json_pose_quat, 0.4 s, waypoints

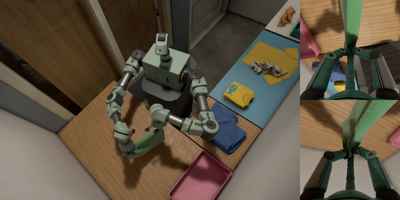R 631 41 1052, 23 4 -97, 39 91 13, 5, tips 0 -9 147, 10 5 146, -8 7 146. L 402 143 1054, 6 -2 -100, 11 -99 2, 1, tips 0 15 145, 5 -3 145, -4 -1 147. Base. Camera 674 439 2204, -32 -35 -88, -50 85 -16
{"right": {"position": [0.631, 0.041, 1.052], "rotation": [0.112, 0.204, 0.972, 0.042], "gripper": 0.005, "thumb": [0.000, -0.009, 0.147], "index": [0.010, 0.005, 0.146], "middle": [-0.008, 0.007, 0.146]}, "left": {"position": [0.402, 0.143, 1.054], "rotation": [0.010, 0.998, 0.056, 0.028], "gripper": 0.001, "thumb": [0.000, 0.015, 0.145], "index": [0.005, -0.003, 0.145], "middle": [-0.004, -0.001, 0.147]}, "base": [0.000, 0.000, 0.000]}

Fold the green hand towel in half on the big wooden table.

{"right": {"position": [0.631, 0.041, 1.051], "gripper": 0.031, "thumb": [0.000, 0.020, 0.127], "index": [-0.022, -0.013, 0.119], "middle": [0.022, -0.013, 0.119]}, "left": {"position": [0.402, 0.143, 1.053], "gripper": 0.032, "thumb": [0.000, -0.009, 0.131], "index": [-0.023, 0.014, 0.119], "middle": [0.030, 0.018, 0.114]}}
